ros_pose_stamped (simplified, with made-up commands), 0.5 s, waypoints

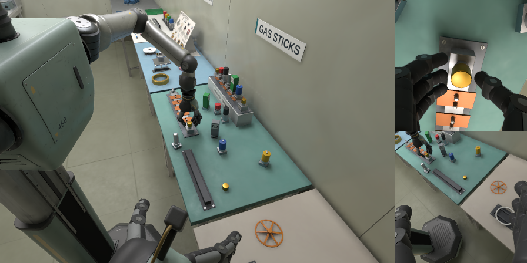R 422 -273 462, 25 77 -58, 91 -39 -13, 126, tips 0 -75 145, 23 74 147, 0 74 147, -23 74 147. L 375 460 68, 1 -1 -100, -91 -41 0, 34, tips 0 27 145, 23 -25 147, 0 -25 146, -23 -25 147. Base. Camera 450 -425 798, -3 75 -67, 100 4 0
right_pose: {position: {x: 0.4221, y: -0.2731, z: 0.4622}, orientation: {x: -0.757, y: -0.465, z: -0.348, w: 0.297}}
right_gripper: {position: 0.1261}
right_thumb: {thumb_x: 0.0000, thumb_y: -0.0753, thumb_z: 0.1451}
right_index: {index_x: 0.0230, index_y: 0.0736, index_z: 0.1467}
right_middle: {middle_x: 0.0000, middle_y: 0.0736, middle_z: 0.1467}
right_ring: {ring_x: -0.0230, ring_y: 0.0736, ring_z: 0.1467}
left_pose: {position: {x: 0.3748, y: 0.4596, z: 0.0681}, orientation: {x: 0.839, y: -0.544, z: 0.004, w: 0.001}}
left_gripper: {position: 0.0343}
left_thumb: {thumb_x: 0.0000, thumb_y: 0.0267, thumb_z: 0.1451}
left_index: {index_x: 0.0230, index_y: -0.0252, index_z: 0.1469}
left_middle: {middle_x: 0.0000, middle_y: -0.0253, middle_z: 0.1463}
left_ring: {ring_x: -0.0230, ring_y: -0.0252, ring_z: 0.1469}
base: {forward: 0.0000, left: 0.0000, turn_left: 0.000}

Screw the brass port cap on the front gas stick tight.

right_pose: {position: {x: 0.4222, y: -0.2732, z: 0.4622}, orientation: {x: -0.757, y: -0.465, z: -0.349, w: 0.298}}
left_pose: {position: {x: 0.3747, y: 0.4596, z: 0.0678}, orientation: {x: 0.838, y: -0.546, z: 0.004, w: 0.001}}
left_gripper: {position: 0.0221}
left_thumb: {thumb_x: 0.0000, thumb_y: 0.0202, thumb_z: 0.1451}
left_index: {index_x: 0.0230, index_y: -0.0178, index_z: 0.1469}
left_middle: {middle_x: 0.0000, middle_y: -0.0185, middle_z: 0.1468}
left_ring: {ring_x: -0.0230, ring_y: -0.0178, ring_z: 0.1469}
